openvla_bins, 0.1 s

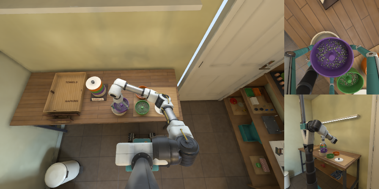R -198 97 1125, 0 41 91, 88 -43 19, 137, tips 0 -74 200, 65 39 200, -65 38 200. Base. Camera 1167, 0 -41 -91

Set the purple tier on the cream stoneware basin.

123 130 131 128 128 128 178 128 128 128 128 128 128 128 128 128 128 128 128
